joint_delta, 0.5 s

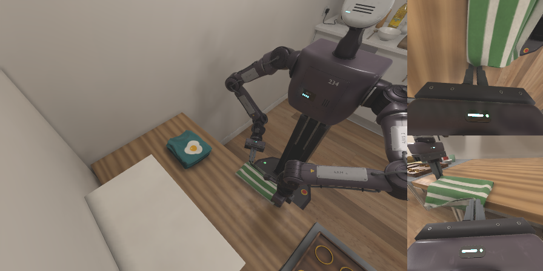R joints 24 49 -117 101 71 -3 41, 340 -108 810, 85 48 -20, 49 -87 0, 2. L joints 80 30 -108 94 -69 -12 66, 443 134 815, 0 5 -100, -100 -5 -1, 7. Torso joints 765. Base. Camera 931 190 1725, -42 -51 -75, -75 66 -3

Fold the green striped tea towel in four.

R501501500501499500500498 L496498497496503498499497 B500500500
